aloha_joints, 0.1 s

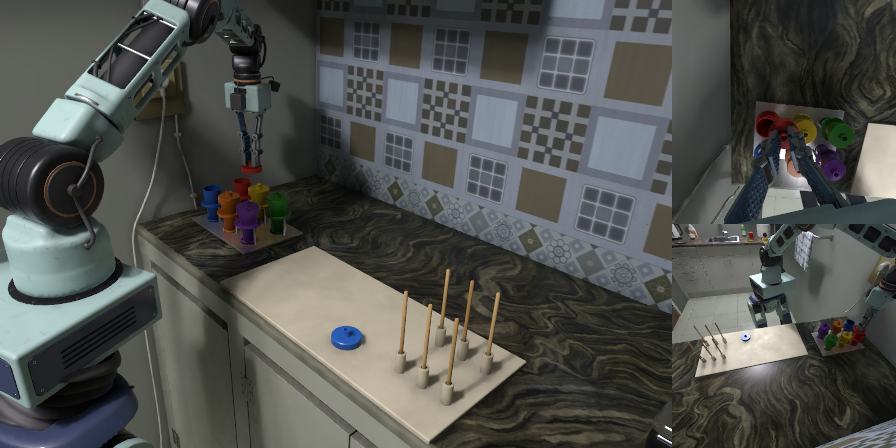R joints 3 50 28 63 -22 72 23, 645 122 163, 0 0 -100, 0 -100 0, 14. Torso joints 390. Base. Camera -378 -642 560, 81 41 -42, 46 -89 2
[0.057, 0.878, 0.496, 1.098, -0.393, 1.257, 0.403, 0.10, 0.390, 0.000, 0.000, 0.000]

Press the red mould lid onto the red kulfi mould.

[0.019, 0.908, 0.490, 1.069, -0.398, 1.255, 0.420, 0.07, 0.390, 0.000, 0.000, 0.000]
